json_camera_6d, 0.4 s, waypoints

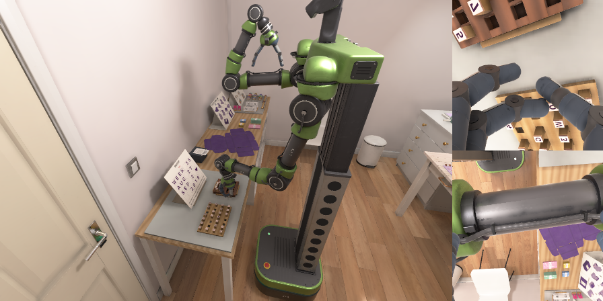R 217 -460 1114, 4 83 55, -98 -9 20, 126, tips 0 -75 146, 12 74 147, -12 74 147. L -13 270 1313, -21 74 64, 74 54 -39, 1, tips 0 16 145, 12 -15 146, -12 12 128. Base. Camera 1831, -3 -83 -56
{"right": {"position": [0.217, -0.460, 1.114], "rotation": [-0.219, 0.548, -0.807, -0.975, -0.092, 0.202], "gripper": 0.126, "thumb": [0.000, -0.075, 0.146], "index": [0.012, 0.074, 0.147], "middle": [-0.012, 0.074, 0.147]}, "left": {"position": [-0.013, 0.270, 1.313], "rotation": [0.638, -0.393, 0.663, 0.742, 0.544, -0.391], "gripper": 0.001, "thumb": [0.000, 0.016, 0.145], "index": [0.012, -0.015, 0.146], "middle": [-0.012, 0.012, 0.128]}, "base": [0.000, 0.000, 0.000]}

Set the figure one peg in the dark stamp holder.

{"right": {"position": [0.217, -0.461, 1.114], "rotation": [-0.219, 0.549, -0.807, -0.975, -0.092, 0.201], "gripper": 0.126, "thumb": [0.000, -0.075, 0.146], "index": [0.012, 0.074, 0.147], "middle": [-0.012, 0.074, 0.147]}, "left": {"position": [-0.037, 0.337, 1.222], "rotation": [0.117, -0.475, 0.872, 0.963, 0.270, 0.018], "gripper": 0.000, "thumb": [0.000, 0.016, 0.145], "index": [0.012, -0.015, 0.146], "middle": [-0.012, 0.012, 0.128]}, "base": [0.000, 0.000, 0.000]}
